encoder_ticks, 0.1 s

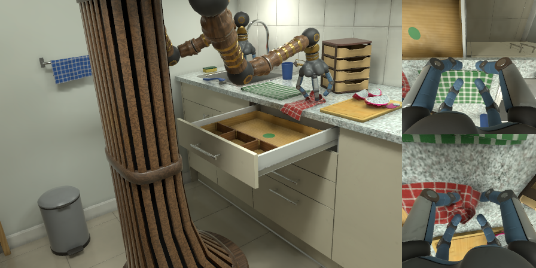R joints -43 44 46 77 -31 -98 41, 802 -40 944, 17 0 -98, 70 -70 13, 66, tips 0 -43 179, 43 0 179, 0 43 179, -43 0 179. L joints 57 51 -73 109 55 -115 -8, 638 315 1028, 0 0 -100, -71 71 0, 50, tips 0 35 179, 35 0 179, 0 -35 179, -34 0 179. Torso joints 454. Base. Camera -528 -1170 1413, 47 81 -35, 84 -53 -8
1556,2551,2569,2922,1694,936,2513,66,0,-43,179,43,0,179,0,43,179,-43,0,179,2700,2633,1220,3285,2677,745,1962,50,0,35,179,35,0,179,0,-35,179,-34,0,179,454,0,0,2048

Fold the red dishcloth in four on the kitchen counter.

1554,2550,2568,2928,1695,936,2512,66,0,-43,179,43,0,179,0,43,179,-43,0,179,2700,2633,1220,3285,2677,745,1962,50,0,35,179,35,0,179,0,-35,179,-34,0,179,454,0,0,2048
